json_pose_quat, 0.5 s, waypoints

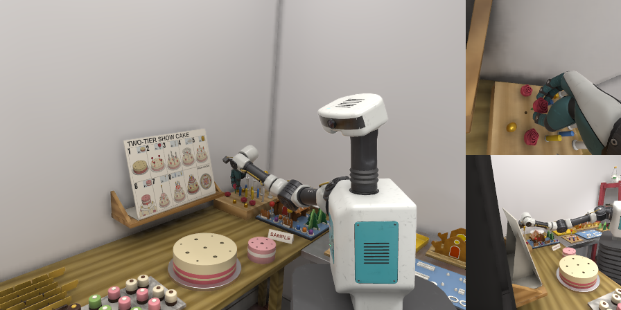R 446 -796 120, 3 -6 -100, 43 -90 7, 22, tips 16 27 125, 24 64 125, 6 63 126, -10 42 56, -22 42 51. Base. Camera 234 828 691, 14 -96 -25, -99 -15 4
{"arm": {"position": [0.446, -0.796, 0.120], "rotation": [0.033, 0.974, 0.223, 0.007], "gripper": 0.022, "thumb": [0.016, 0.027, 0.125], "index": [0.024, 0.064, 0.125], "middle": [0.006, 0.063, 0.126], "ring": [-0.010, 0.042, 0.056], "little": [-0.022, 0.042, 0.051]}, "base": [0.000, 0.000, 0.000]}

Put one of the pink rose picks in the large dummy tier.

{"arm": {"position": [0.447, -0.792, 0.242], "rotation": [0.033, 0.973, 0.229, 0.008], "gripper": 0.007, "thumb": [0.016, 0.039, 0.122], "index": [0.023, 0.059, 0.124], "middle": [0.006, 0.056, 0.124], "ring": [-0.011, 0.043, 0.056]}}
